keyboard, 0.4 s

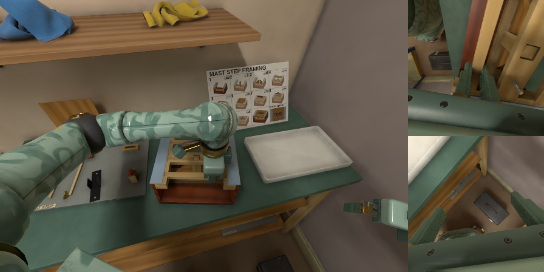R 418 446 160, 14 91 40, 94 1 -34, 110. L 24 455 280, 0 100 0, 1 0 100, 14. Base. Head 20 46. Camera 589, 0 72 69, 100 0 0

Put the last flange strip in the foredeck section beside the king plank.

L> a1 r1 z15
